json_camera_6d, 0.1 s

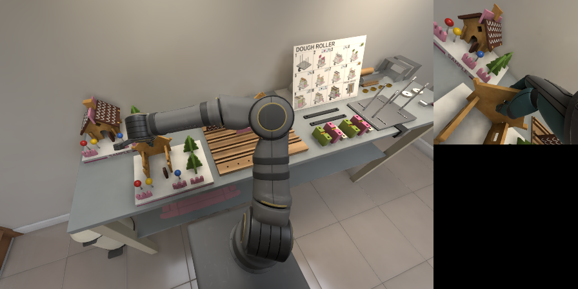R -243 -7 643, -4 60 80, -30 -77 57, 3, tips 13 31 104, 17 46 106, 3 47 105. Base. Head -18 52. Camera 1468, 0 -62 -79
{"arm": {"position": [-0.243, -0.007, 0.643], "rotation": [-0.954, 0.215, -0.207, -0.296, -0.769, 0.566], "gripper": 0.003, "thumb": [0.013, 0.031, 0.104], "index": [0.017, 0.046, 0.106], "middle": [0.003, 0.047, 0.105]}, "base": [0.000, 0.000, 0.000], "head": [-0.314, 0.907]}

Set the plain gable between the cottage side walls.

{"arm": {"position": [-0.242, -0.004, 0.647], "rotation": [-0.954, 0.216, -0.207, -0.297, -0.769, 0.566], "gripper": 0.001, "thumb": [0.016, 0.045, 0.099], "index": [0.017, 0.036, 0.102], "middle": [0.003, 0.043, 0.103]}, "base": [0.000, 0.000, 0.000], "head": [-0.313, 0.907]}
